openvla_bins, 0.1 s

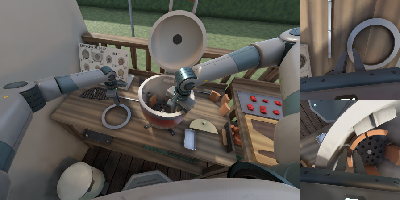R 134 82 652, 0 62 79, -66 -59 46, 19. L -229 19 849, -1 61 79, 1 79 -61, 20. Base. Head -9 52. Camera 725, 0 -61 -79

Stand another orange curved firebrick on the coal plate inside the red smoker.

128 125 125 128 128 128 38 128 128 128 128 128 128 39 128 128 128 128 128
